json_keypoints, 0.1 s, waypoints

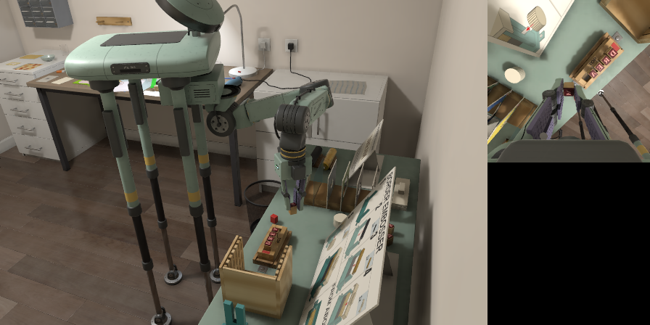R 452 -462 120, 0 0 -100, -95 -33 0, 18. Base. Camera 405 -1345 760, -8 86 -50, 100 5 -6
{"arm": {"points": [451.8, -462.2, 239.7, 469.9, -455.8, 119.7, 433.7, -468.3, 119.7]}, "base": [0.0, 0.0, 0.000]}

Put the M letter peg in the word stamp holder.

{"arm": {"points": [434.3, -468.6, 240.7, 450.6, -467.6, 120.7, 418.0, -469.3, 120.7]}, "base": [0.0, -0.2, 0.000]}
